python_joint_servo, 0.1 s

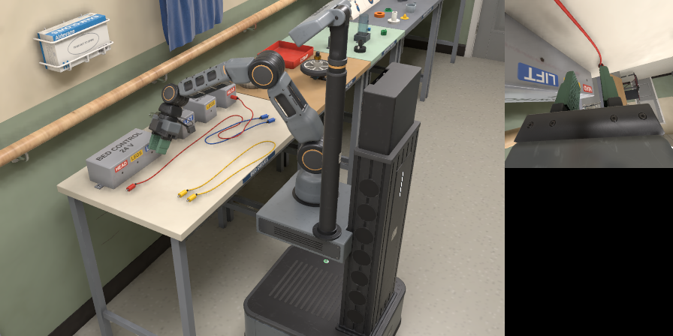R joints -14 26 92 37 54 -80, 548 216 85, 10 53 -84, -97 26 5, 33. Torso joints 298. Base. Camera -597 1437 1052, 45 -71 -54, -85 -52 -2
arm.servo_j([-0.245, 0.449, 1.604, 0.647, 0.939, -1.404])
arm.gripper.move(0.033)
torso.move(0.298)
base.move(0.000, 0.000, 0.000)

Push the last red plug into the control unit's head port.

arm.servo_j([-0.335, 0.528, 1.499, 0.634, 0.964, -1.419])
arm.gripper.move(0.036)
